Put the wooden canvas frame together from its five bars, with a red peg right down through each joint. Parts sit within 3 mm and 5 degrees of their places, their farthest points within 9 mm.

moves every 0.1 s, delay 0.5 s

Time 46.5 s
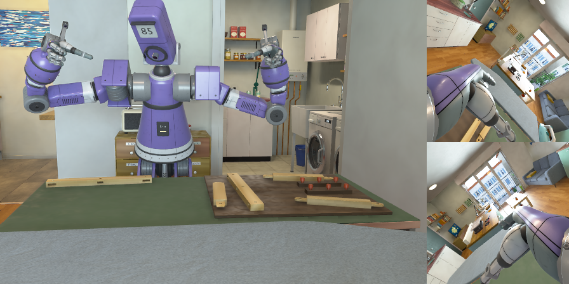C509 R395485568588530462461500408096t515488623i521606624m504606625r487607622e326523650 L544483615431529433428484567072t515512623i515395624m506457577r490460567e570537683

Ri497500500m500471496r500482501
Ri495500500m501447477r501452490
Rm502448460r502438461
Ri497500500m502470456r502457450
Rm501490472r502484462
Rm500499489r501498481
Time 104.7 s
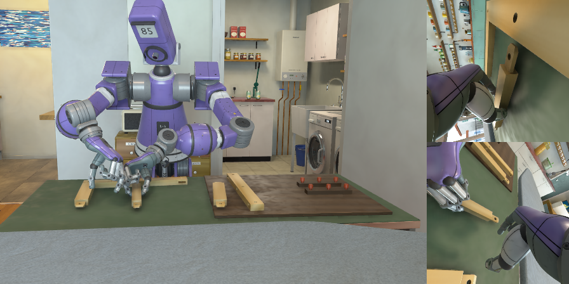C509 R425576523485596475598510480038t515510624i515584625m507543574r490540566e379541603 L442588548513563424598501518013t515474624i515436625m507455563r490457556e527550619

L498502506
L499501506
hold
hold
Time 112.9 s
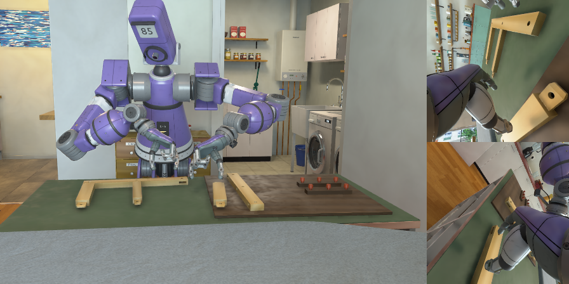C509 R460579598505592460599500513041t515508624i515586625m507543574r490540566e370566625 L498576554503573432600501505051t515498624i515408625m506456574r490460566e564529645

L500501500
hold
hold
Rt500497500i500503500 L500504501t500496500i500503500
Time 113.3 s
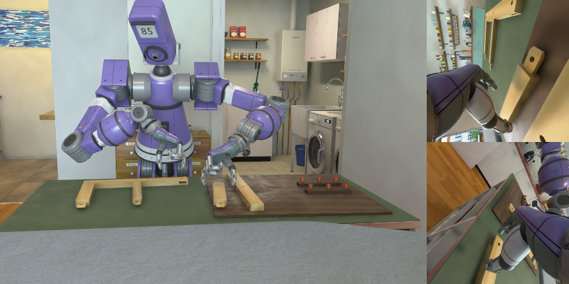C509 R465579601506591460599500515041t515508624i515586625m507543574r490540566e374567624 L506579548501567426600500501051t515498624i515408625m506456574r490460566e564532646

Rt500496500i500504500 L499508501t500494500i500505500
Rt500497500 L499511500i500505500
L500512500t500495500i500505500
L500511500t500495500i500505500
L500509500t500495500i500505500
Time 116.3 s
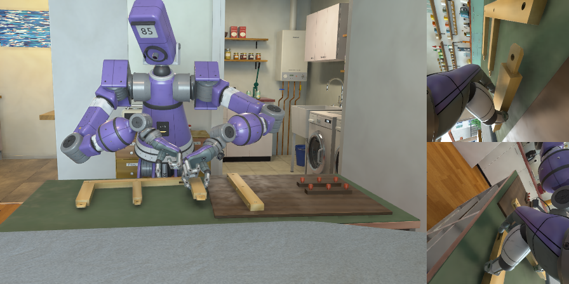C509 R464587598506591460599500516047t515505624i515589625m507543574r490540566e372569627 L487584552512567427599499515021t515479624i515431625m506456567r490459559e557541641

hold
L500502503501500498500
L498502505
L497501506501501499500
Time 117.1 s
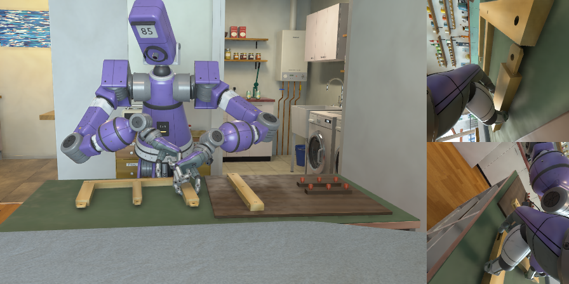C509 R465587598506591460599500516047t515505624i515589625m507543574r490540566e372569627 L481589556515567427598499519021t515479624i515431625m506455563r490457556e554548642

R500500499 L500501501t500488498i502511498
R500500498 L500501502t500496499i501504499
R500500498 Lt500501500i500499500
Li500499500
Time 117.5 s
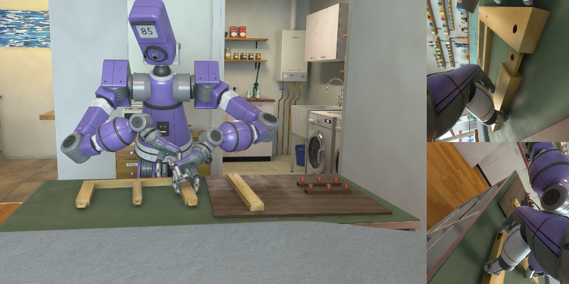C509 R464587598506591460599500516047t515505624i515589625m507543574r490540566e372569627 L481589557515567427598498519021t515479624i515431625m506455563r490457556e554548642

Lt501502500i500499500
Lt501502500i500498500
L500498500t501506500i500493500m500500502r500501502
L500495497t500509500i500486500m500501506r500501505
L502488491501499500500t500507500i501489500m500500506r500502506
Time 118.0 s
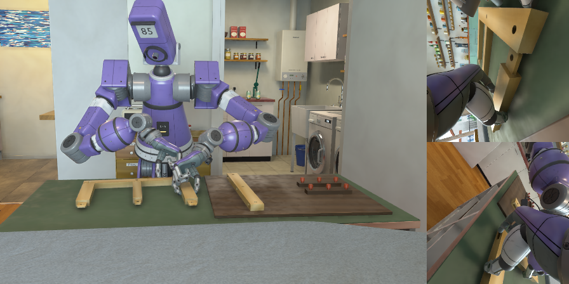C509 R464587597506591460599500516047t515505624i515590625m507543574r490540566e372569627 L481589558515567428598498519024t514481624i514429625m506455563r490457556e554549642

Ri499499500 L503483485502497500500i501495500m500500506r500502506
L506485482507494500500t500501500m500500505r500501505
Ri500499500 L508489481512490500500m500501504r500500504
L508493482513489500500
L508495483514489500500m500500502
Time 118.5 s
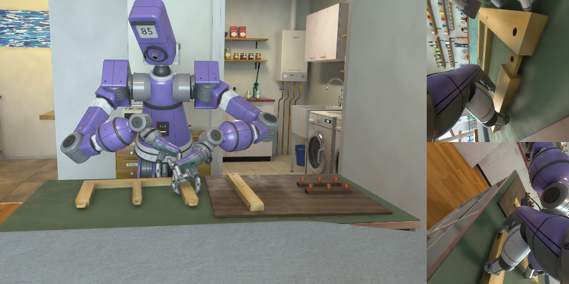C509 R464587597506591460599500516047t515505624i515590625m507543574r490540566e372569627 L481588557515567428598498519033t515486624i514422625m506456565r490458558e554548642

Ri500501500 L509496483514488500500
L508496484514488500500
L508496484514489500500
L508496483514489500500
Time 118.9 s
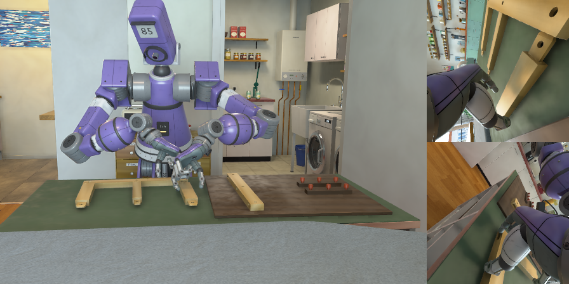C509 R464587597506591460599500516046t515505624i514589625m507543574r490540566e372569627 L483583551521574437596496527039t515490624i515417625m506456573r490460565e552544635

L509497483513488500500
L508498485512489500500
L507503488511491500500
L504508493507494499500
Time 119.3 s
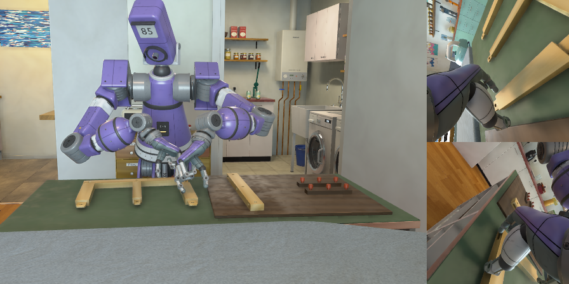C509 R464587597506591460599500516047t515505624i515589625m507543574r490540566e372569627 L488581543531587461589487543039t515490624i515417625m506456574r490460566e544539624

L502510498503497499500
L500508502
R500500498500501500500 L500505505500500500500
R500500496 L500506508501500500500
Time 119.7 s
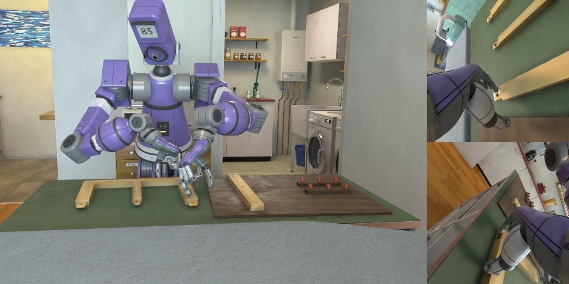C509 R464587597506591460599500516047t515505624i515589625m507543574r490540566e372569627 L491580538535592482582479553039t515490624i515417625m506456575r490460566e537536618

R500500495500502500500 L500508511
R500500494 L499510512502501499500
R500500494499503500500i499499500 L499512514503501499500i503500501
R499501493 L499515515504501499500e505502504
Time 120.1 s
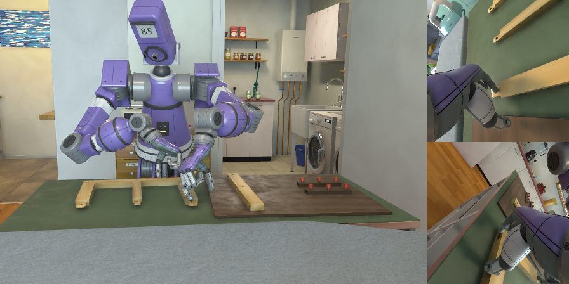C509 R464587597506591460599500516047t515505624i515589625m507543574r490540566e372569627 L492583537536593490579475556039t515490624i515417625m506456575r490460566e533536615

L500517514505502498500i504501501
Ri497498500 L500518513
R500501496 L502518511i505501501
hold
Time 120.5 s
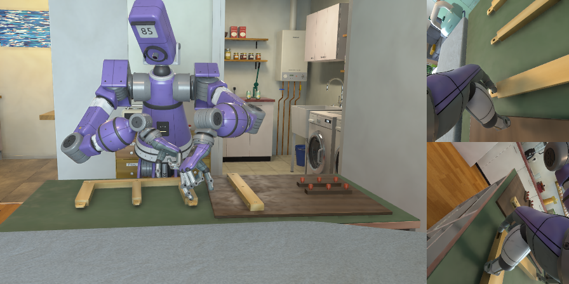C509 R465587596506591460599500514047t515505624i516590625m507543574r490540566e372568626 L492584540535593490579476556039t515490624i513416625m506456575r490460566e536537617

Li506502501
L502518506i506502502
Ri497499500 Li507502502
L500518506i507502502
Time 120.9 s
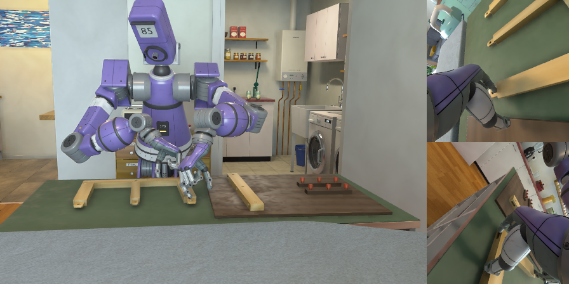C509 R464587595505591459599500513047t515505624i516590625m507543574r490540566e372568627 L491584543534593489580477556039t515490624i513416625m506456575r490460566e538537619

L498518506i508502502
R500500495 L496519507
L495519509i508500501
R499500494500502500500 L496519511i508498501
L498520511i509496501
R499501493i497499499 L499520510
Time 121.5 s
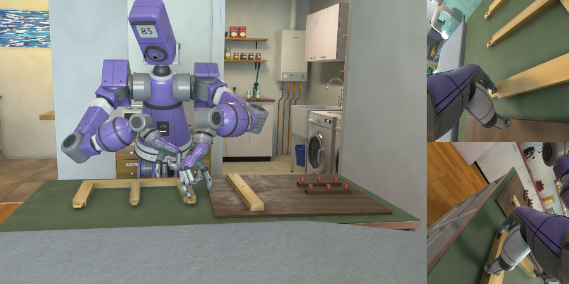C509 R464587595505591459599500513047t515505624i515589626m507543574r490540566e372568626 L490584544534593489580478556038t515490624i513418625m506456575r490460566e538537619

Ri496499499 L500520509i510497501
Li510497501
L500520508507502497500i511497501
Ri495499500 Li511497502
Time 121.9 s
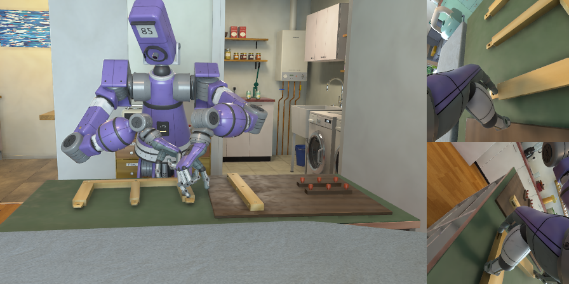C509 R464587595505591460599500513047t515505624i516589626m507543574r490540566e372568626 L489584545534593489579478556037t515490624i513420625m506456575r490460566e538538619

L499520508
Rt500498500i495501500 L499520508t500502500i512495502
R500501494t500497500i494502499 L500517505505502497500t500504500i512492501
R500501496499502500500i494502499 L500514503i513491501
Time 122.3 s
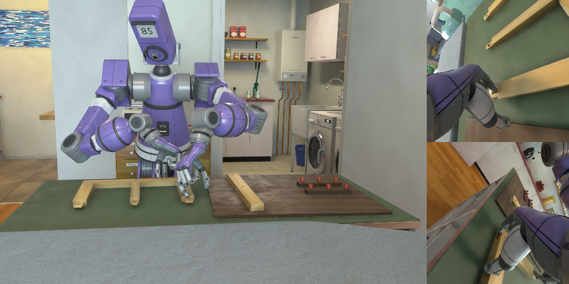C509 R464587595506591460599500514047t515505624i516589625m507543574r490540566e372568626 L489584545534593488579478557038t515490624i513418625m506456575r490460566e538538619

R499500497499501500500i494502499 L500510500504501498500i512491501
R499500498500501500500 L501505497503501499500i510491500
R499500500500501500500 L502501495502501498500i509492500
R500498503i498500500 L502496494501501499500i505494499
R499492507500500500500 L505486495501502500500i501496500
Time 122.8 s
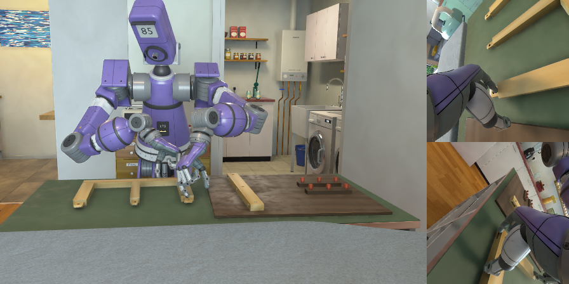C509 R464587595506591460599500514049t515503624i515591625m507543574r490540566e372568626 L489583545534593488579478557041t515492624i516416626m506456575r490460566e538538619

R497486509i502499500 L510477497501504502500i495501500
R484485505500501500500i503499500 L525482504503507504500i491505500
R471489500500503500500 L540494510505510507500i492505499
R460495496501503500500 L548499513505512509500i494504499
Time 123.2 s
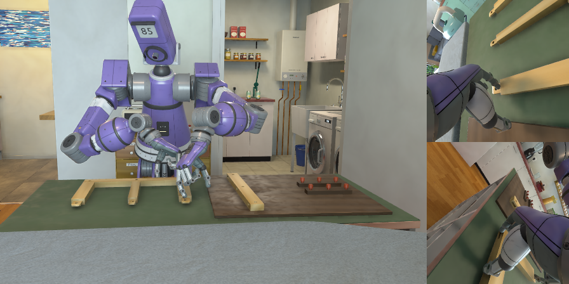C509 R464587596506591460599500514051t515502624i512592625m507543574r490540566e372569627 L489582543534594489579478557046t515494624i525410626m506456575r490460566e538537618

R454499494501503500500 L549501513505512509500i496501500
R451501494500503500500 L546503512506512508500
R451501493500503500500 L541505511506512508500i499500500
R455501494500503501500 L533507508506513509500
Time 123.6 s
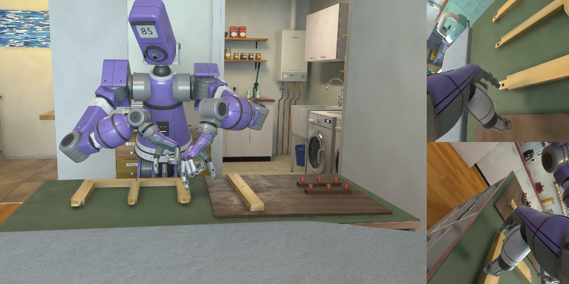C509 R461582598506591459599500513050t515502624i513592625m507543574r490540566e369567626 L495575542530595489583480552047t515494624i522409626m506456575r490460566e540534619

R461501495500503501500 L526509506506512508500
R473501496500502500500 L516508504504509506500
R483501497 L509506502502506504500
R492501499500501500500 L504504501501503502500
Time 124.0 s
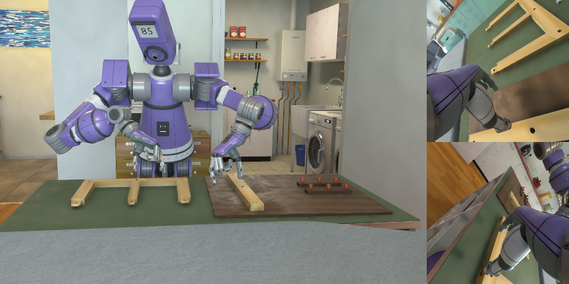C509 R439580596504591460600499508050t515502624i514591625m507543574r490540566e346557638 L517576549513599494594489532045t515494624i515412626m506456575r490460566e550534627

L501502500501501500500
R500500500
L500500500
Rt500502500i500498500 Lt500497500i500503500
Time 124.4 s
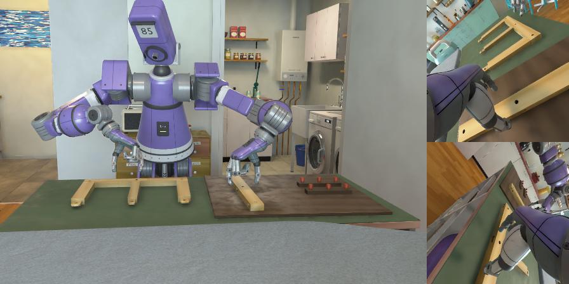C509 R425580594502591459600500505050t515502624i514591625m507543574r490540566e337549644 L526579551502600499598498518045t515494624i515412625m506456575r490460566e548533625

Rt500505501i501494501 L500504500t500495500i500505500
Rt500502500i500498500 L500508500i500505500
L499511500t500496500i500505500
Ri500502500 L499512500t500496500i500505500
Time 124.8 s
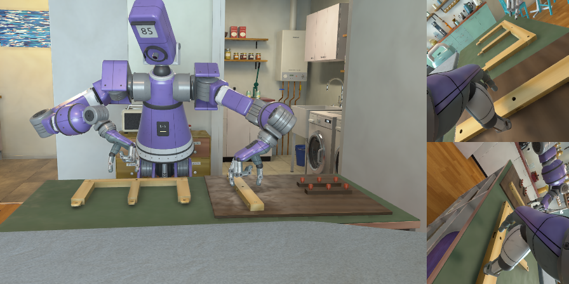C509 R423580594502591459600500504050t515502624i514591625m507543574r490540566e335547646 L527579552500600500599500515045t515494624i515412625m506456575r490460566e546533624

L499511500i500505500
L500509500t500497500i500505500
L500505501t500496500i500505500
Lt500496500i500505500
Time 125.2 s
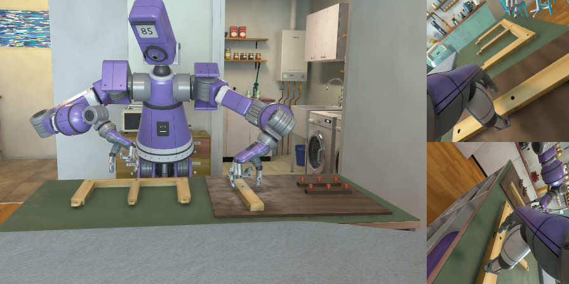C509 R423580594502591459600500504046t515505625i515588625m507543574r490540566e335547646 L527582552500600500599500515038t515490624i515417625m506456575r490460566e546534624

L500500500t500496500i500505500
Lt500496500i500505500
Lt500496500i500505500
Lt500496500i500505500
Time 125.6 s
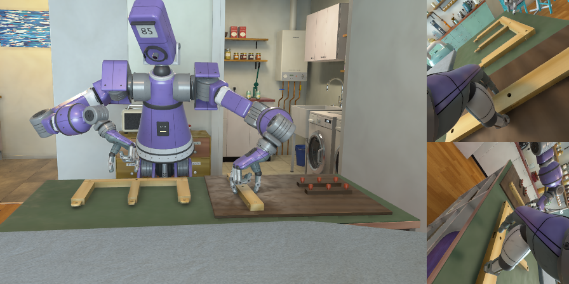C509 R423580594502591459600500504047t515504624i515590626m507543574r490540566e335547646 L526586552500600500599500515030t515485624i515424625m506456575r490460566e545536624

Lt500499500i500502500
Lt501484496i502517495m500500498r500500499
Lt503468490i505531488m500500497r500500497
L500499500t504458483i507540480m500500497
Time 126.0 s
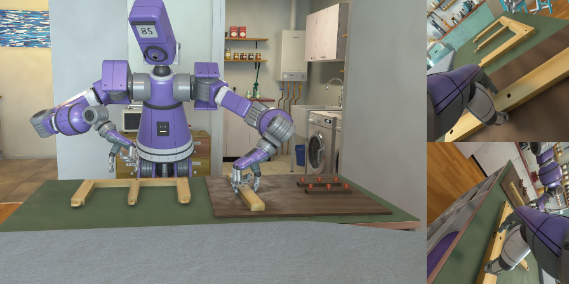C509 R423580594502591459600500504047t515504624i515590626m507543574r490540566e335547646 L526586552500600500599500515023t515481624i515430626m506456575r490460566e545536624

L500494500m500500497r500500497e503495500
L500487500t505459483i503540479m500500497r500500497e505492501
L497478499500499500500t508459483m500500497
L493472497500496500500i506540480m500500497r500499497
L482480492500490500500
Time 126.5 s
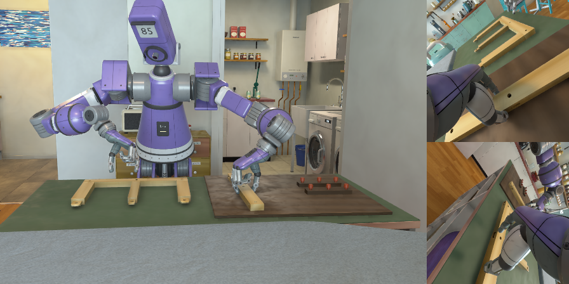C509 R423580594502591459600500504047t515504624i515590626m507543574r490540566e335547646 L526586552500600500599500515020t515478624i519432626m506456572r490460564e545536624

L471491488500485500500m500500497r500499497
L466498486500482501500
L467499486500482501500m500500497r500499498
L468500487500482500500
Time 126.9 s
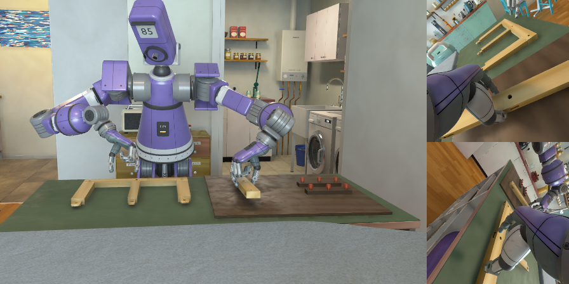C509 R423580594502591459600500504047t515504624i515590626m507543574r490540566e335547646 L525577551500600500598500517019t514478624i516432625m507456568r490459560e547532624

L469500487500481500500
L468499487499481500500m500499499r500499499e494500495
L469499487499481500500e493499494
L470499487500481501500e490500492
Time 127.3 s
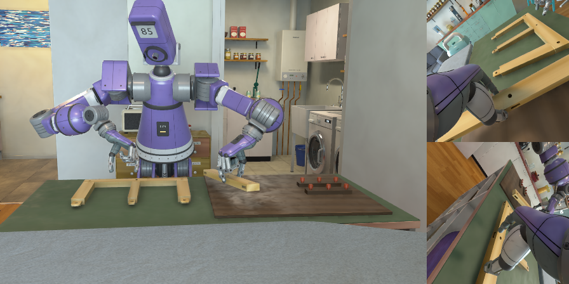C509 R423580594502591459600500504047t515504624i515590626m507543574r490540566e335547646 L512575545500600500591500541019t515478624i515432625m507456565r490458557e546534624

L470500487500482501500
L469499487500482500500
L469499487500481500500
L470500487500481500500
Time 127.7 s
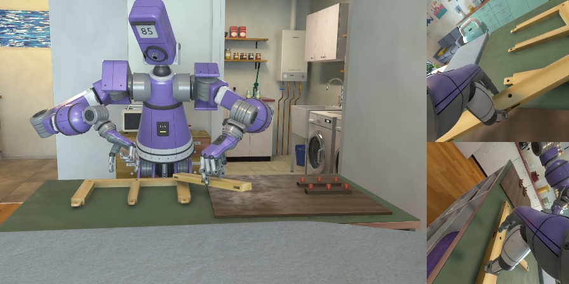C509 R423580594502591459600500504047t515504624i515590626m507543574r490540566e335547646 L500575540501600500578500562019t515478624i515432625m507456563r490457556e544535622

L469500487499481500500
R501502502500502500500 L469500487499481500500
R503506503500504500500 L469499487500482500500
R503513501500503500500 L468499487500482500500
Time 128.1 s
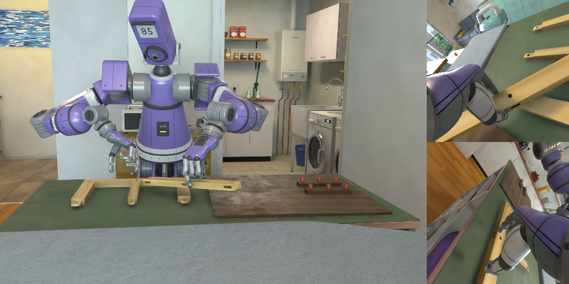C509 R423580594502591459600500504047t515504624i515590626m507543574r490540566e336547646 L485575534500600501555499583020t516478624i515432625m507455563r490457556e536535617

R502517497500502500500 L469500487500482500500
R501516496 L468500487500482500500
R501512497 L467502487499481500500e455491489
R500506498 L470509489499483500500
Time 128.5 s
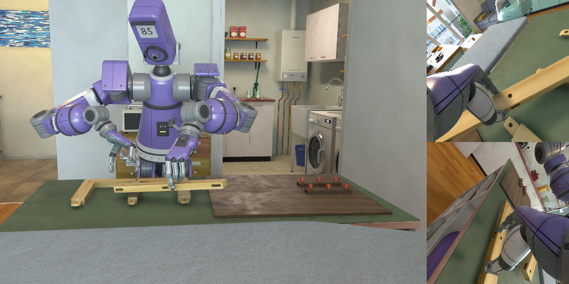C509 R424582594501591459600500501047t515504624i515590626m507543574r490540566e336549646 L471575528500600500530500595020t516478624i515432625m507455563r490457556e524535610

L475517492499487500500
L484524496500492500500
L493523500500496500500
L498520502
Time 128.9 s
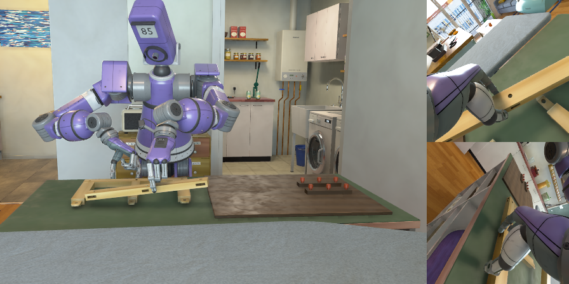C509 R425588593500591459600500499047t515504624i515590626m507543574r490540566e338552647 L457576522500600500502500600020t516478624i515432625m507455563r490457556e506533605

L500514502
L500507501
L500502500
hold
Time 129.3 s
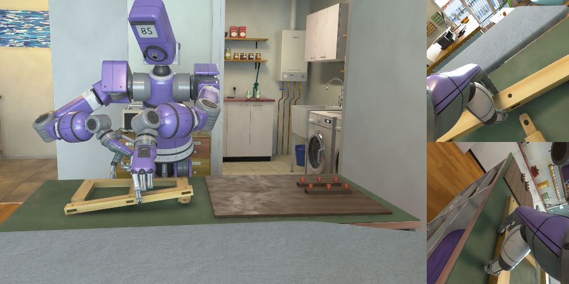C509 R424589593500591459600500499047t515504624i515590626m507543574r490540566e338552647 L450583520500600500489500599020t516478624i515432625m507455563r490457556e494533604

hold
R500500498 L500500504501501500500
R501500497 L501501507501502500500
R501500497 L501501508501502501500
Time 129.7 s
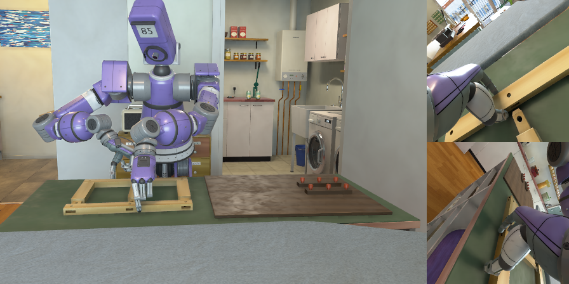C509 R424588593500591459600500499047t515504624i515590626m507543574r490540566e338552647 L450588520500600500488500599020t516478624i515432625m507455563r490457556e493536605

R501500497 L500501508
L499501508
R500500497 L499501507
L498501505t503462484
hold
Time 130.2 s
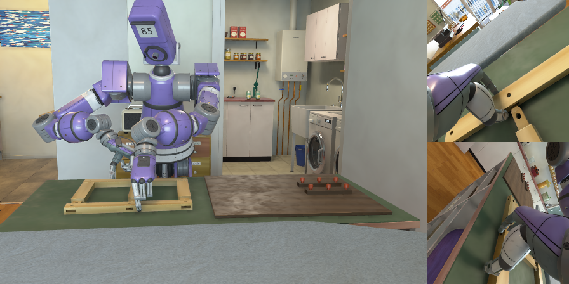C509 R425588592500591459600500499047t515504624i515590626m507543574r490540566e338552647 L450588522500600501490499600020t516478624i515432625m507455563r490457556e496537606

Ri498501499 Lt503464485i508544479
hold
hold
R500500500 L501501501t503471490i506535487
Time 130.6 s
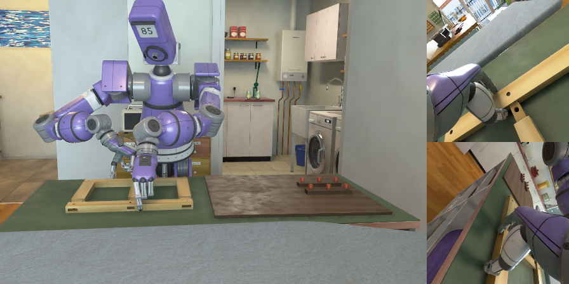C509 R425588591500591460600500500047t515504624i516589626m507543574r490540566e338552646 L450588525499600501491499600018t516475624i515429625m507455563r490457556e498539606

Ri499500500 Lt501490498i502512498
R499500500500499500500 Lt500500499i500499500
L500501500t500501500i500498500
R500500500i499500501 L500500499t500501500i500498500
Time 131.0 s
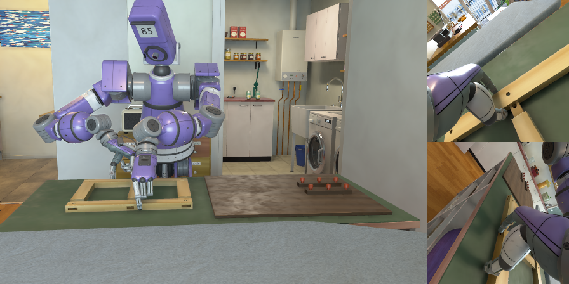C509 R425588591500591459600500499047t515504624i515589625m507543574r490540566e338552646 L449588525499600501491499600018t516475624i515429625m507455563r490457556e498539606

Ri500500501 L500500498t500501500i500498500
L499500498500501500500t500506500i500495500m500500502r500501502
L498499499501504500500t500512500i500489500m500501505r500501505
L497499499502509499500t500516500i501483500m500500506r500503506
